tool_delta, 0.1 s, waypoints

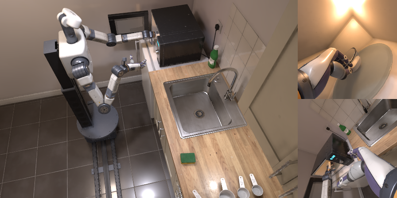R -120 1253 1270, 16 16 97, 93 31 -21, 96, tips 15 -12 123, 21 106 124, 4 106 125, -13 107 122, -28 104 102. L 129 1461 1752, 59 76 28, -76 64 -13, 2, tips 17 -33 124, 24 -49 125, 4 -50 124, -12 -55 122, -27 -49 109. Base. Camera 1497, -2 82 58, 100 3 0

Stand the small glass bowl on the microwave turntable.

R500500500 L497497489500501501552t499527500i497467500m500468500r500469499l499468501 B500501500
